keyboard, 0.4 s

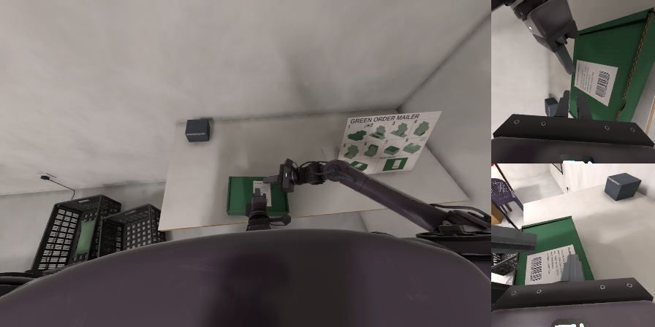R 89 651 304, -77 61 16, 20 0 98, 0. L 45 623 236, 2 53 85, -1 85 -53, 13. Base. Head -5 59. Camera 1557, 0 86 52, 100 0 0

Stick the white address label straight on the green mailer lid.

R> r1 L> a31 r21 s19
